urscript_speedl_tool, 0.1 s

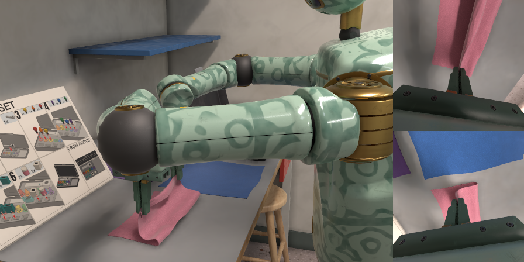R -54 402 1016, 0 100 0, 95 0 -31, 3. L -118 403 830, 0 100 -1, 95 0 -32, 2. Base. Camera 469, 0 27 96, 100 1 0

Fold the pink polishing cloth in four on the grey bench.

speedl(in_tool([0.000, -0.059, 0.060, 0.00, 0.00, 0.00]), a=5) # right
rq_move(241) # right
speedl(in_tool([0.003, -0.060, 0.062, 0.00, 0.00, 0.00]), a=5) # left
rq_move(255) # left
set_base([0.000, 0.000, 0.00])
